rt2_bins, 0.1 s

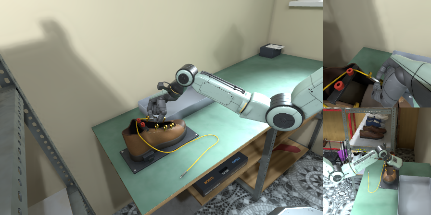R 784 94 109, 11 48 -87, 88 -46 -14, 2, tips 22 41 128, 25 69 131, 8 54 79, -14 51 70. Base. Camera 352 628 622, 48 -68 -55, -85 -50 -13

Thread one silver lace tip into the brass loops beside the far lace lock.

0 129 130 129 126 128 128 240 128 128 128 128 128 128 128 129 130 128 128 129 128 128 128
